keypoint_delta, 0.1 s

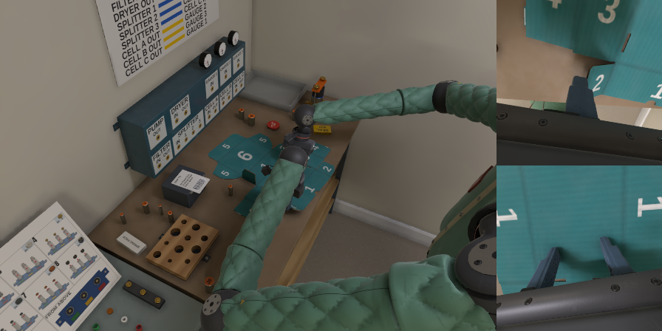R 190 1017 1071, -15 95 -28, -88 0 47, 60. L 145 981 838, -1 100 -1, 60 1 80, 0. Camera 1034, 1 69 73, 100 -1 0

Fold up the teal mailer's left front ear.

R500511498501499499501500499 L510494514503500505503501505
